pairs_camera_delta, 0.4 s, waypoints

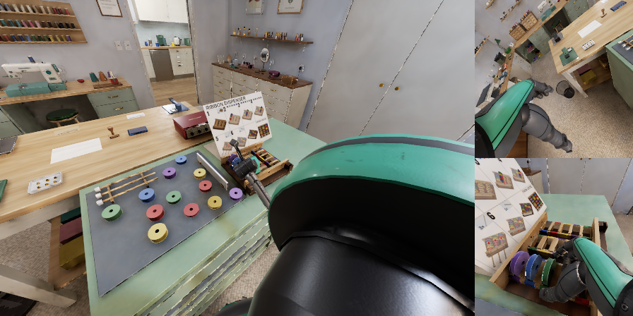R 26 39 755, -41 27 87, 80 -35 48, 46, tips 14 5 125, 15 88 125, 6 43 69, -10 41 60, -22 41 54. L -568 182 -91, -5 77 63, 74 45 -50, 96, tips 15 12 123, 21 -106 124, 4 -106 125, -13 -107 122, -28 -104 102. Base. Head -48 37. Camera 562, 4 -77 -63

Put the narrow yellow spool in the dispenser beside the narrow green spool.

R: position x=+1 y=-4 z=-3 grip=+1 thumb thumb_x=+0 thumb_y=+1 thumb_z=+0 index index_x=+0 index_y=+0 index_z=+0 middle middle_x=+0 middle_y=+1 middle_z=+5 ring ring_x=+0 ring_y=-1 ring_z=+6 little little_x=+1 little_y=-2 little_z=+5 | L: position x=+0 y=+0 z=+0 rotation rx=+0.0 ry=+0.1 rz=+0.1 | base forward=+0 left=+0 turn_left=+0.0
